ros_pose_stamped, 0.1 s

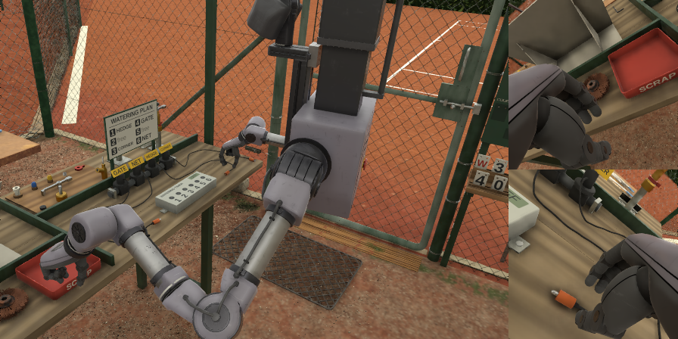R 493 -508 44, 1 4 -100, 99 -11 0, 32, tips 15 23 125, 23 71 125, 5 70 125, -11 40 66, -27 38 60. L 509 453 166, 0 -4 -100, -100 0 0, 32, tips 15 -23 124, 23 -71 125, 5 -70 125, -11 -40 66, -27 -38 59. Base. Camera -122 1054 893, 27 -85 -46, -94 -34 7
right_pose: {position: {x: 0.4925, y: -0.5075, z: 0.0442}, orientation: {x: -0.744, y: -0.668, z: -0.017, w: 0.012}}
right_gripper: {position: 0.0324}
right_thumb: {thumb_x: 0.0152, thumb_y: 0.0230, thumb_z: 0.1246}
right_index: {index_x: 0.0226, index_y: 0.0705, index_z: 0.1253}
right_middle: {middle_x: 0.0050, middle_y: 0.0701, middle_z: 0.1253}
right_ring: {ring_x: -0.0113, ring_y: 0.0401, ring_z: 0.0661}
right_little: {little_x: -0.0271, little_y: 0.0379, little_z: 0.0598}
left_pose: {position: {x: 0.5092, y: 0.4528, z: 0.1657}, orientation: {x: 0.708, y: -0.706, z: 0.013, w: 0.012}}
left_gripper: {position: 0.0323}
left_thumb: {thumb_x: 0.0153, thumb_y: -0.0230, thumb_z: 0.1242}
left_index: {index_x: 0.0226, index_y: -0.0705, index_z: 0.1253}
left_middle: {middle_x: 0.0050, middle_y: -0.0700, middle_z: 0.1252}
left_ring: {ring_x: -0.0113, ring_y: -0.0404, ring_z: 0.0661}
left_little: {little_x: -0.0271, little_y: -0.0380, little_z: 0.0593}
base: {forward: 0.0000, left: 0.0000, turn_left: 0.000}

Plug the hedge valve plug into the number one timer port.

right_pose: {position: {x: 0.4929, y: -0.4979, z: 0.0256}, orientation: {x: -0.741, y: -0.671, z: -0.013, w: 0.015}}
right_gripper: {position: 0.0210}
right_thumb: {thumb_x: 0.0153, thumb_y: 0.0299, thumb_z: 0.1246}
right_index: {index_x: 0.0226, index_y: 0.0655, index_z: 0.1253}
right_middle: {middle_x: 0.0050, middle_y: 0.0650, middle_z: 0.1253}
right_little: {little_x: -0.0269, little_y: 0.0382, little_z: 0.0590}
left_pose: {position: {x: 0.5091, y: 0.4530, z: 0.1654}, orientation: {x: 0.708, y: -0.706, z: 0.013, w: 0.012}}
left_gripper: {position: 0.0325}
left_thumb: {thumb_x: 0.0153, thumb_y: -0.0225, thumb_z: 0.1244}
left_index: {index_x: 0.0226, index_y: -0.0703, index_z: 0.1255}
left_middle: {middle_x: 0.0050, middle_y: -0.0702, middle_z: 0.1253}
left_ring: {ring_x: -0.0113, ring_y: -0.0406, ring_z: 0.0662}
left_little: {little_x: -0.0269, little_y: -0.0382, little_z: 0.0595}
base: {forward: 0.0002, left: -0.0001, turn_left: 0.000}
